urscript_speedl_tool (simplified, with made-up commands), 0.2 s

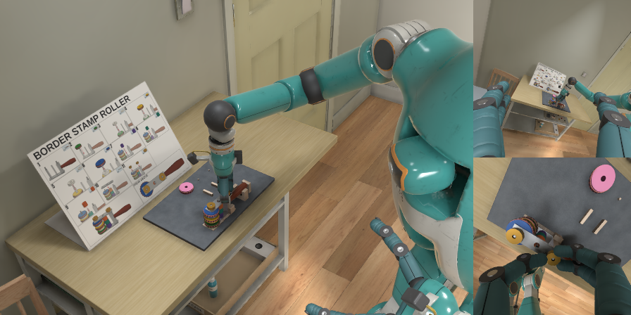R -75 930 1027, -1 100 0, -1 0 100, 10, tips 0 -15 129, 12 10 130, -12 13 131. L 124 601 501, -69 7 72, 63 -43 65, 126, tips 0 75 145, 12 -74 147, -12 -74 147. Base. Camera 993, -3 62 78, 100 5 0

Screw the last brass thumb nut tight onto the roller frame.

right: speedl(in_tool([0.000, 0.000, 0.000, 0.00, 0.00, 0.00]), a=5)
right: rq_move(229)
right: set_thumb([0.000, -0.025, 0.007])
right: set_index([0.000, 0.019, 0.006])
right: set_middle([0.000, 0.025, 0.006])
left: speedl(in_tool([0.000, 0.000, 0.000, 0.00, 0.00, 0.00]), a=5)
left: rq_move(0)
left: set_thumb([0.000, 0.000, 0.000])
left: set_index([0.000, 0.000, 0.000])
left: set_middle([0.000, 0.000, 0.000])
set_base([0.000, 0.000, 0.00])
